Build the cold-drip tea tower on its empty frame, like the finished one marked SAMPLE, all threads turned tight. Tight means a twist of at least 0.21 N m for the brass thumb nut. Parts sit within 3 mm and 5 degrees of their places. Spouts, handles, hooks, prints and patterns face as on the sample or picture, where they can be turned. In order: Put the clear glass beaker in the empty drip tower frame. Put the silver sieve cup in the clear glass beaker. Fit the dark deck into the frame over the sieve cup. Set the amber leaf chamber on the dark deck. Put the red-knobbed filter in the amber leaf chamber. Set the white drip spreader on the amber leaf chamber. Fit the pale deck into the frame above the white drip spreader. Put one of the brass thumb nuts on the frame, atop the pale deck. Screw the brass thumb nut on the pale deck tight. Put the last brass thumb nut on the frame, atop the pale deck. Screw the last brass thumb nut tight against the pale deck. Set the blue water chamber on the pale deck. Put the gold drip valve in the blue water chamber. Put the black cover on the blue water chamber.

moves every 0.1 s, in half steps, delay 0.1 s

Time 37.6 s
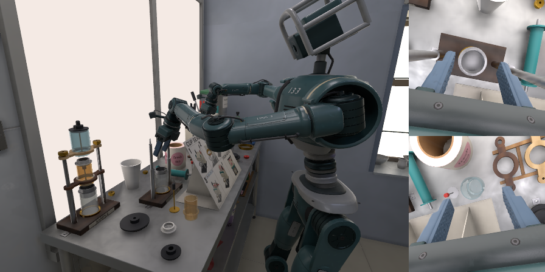C514 R493571565472596508547507588077e581516580 L451572475460591514534501594058e508535402

R485570554489528479500 L500394500
R487570552489528479500 L503396494
R486574550491528481500 L509402475500498502500
R486576548491528481500 L518414449500496502500
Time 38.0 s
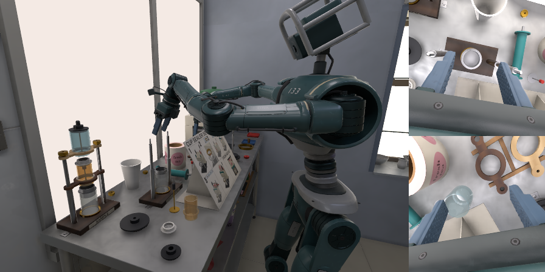C514 R490584575486599505563505578085e573517579 L451552474460591514534501594058e508527404

R488578544492526483500 L525432426503494504500
R489582540492522485500 L529450413503492504500
R491584527495514491500 L532466405501492504500
R496578513497508496500 L535474401501492504500e505498402
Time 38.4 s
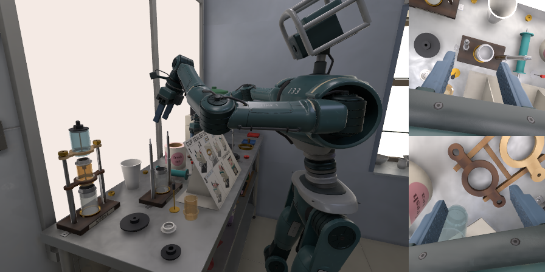C514 R488601584499600500576501566085e560521574 L457539459457589513530501595058e506522391

R499558504 L537482398501492506500e514494393
R500534502502500500500 L537486396501492506500e522482394
R500516500e493502495 L537492396501492504500e533484395
L537496398501490504500e537498398
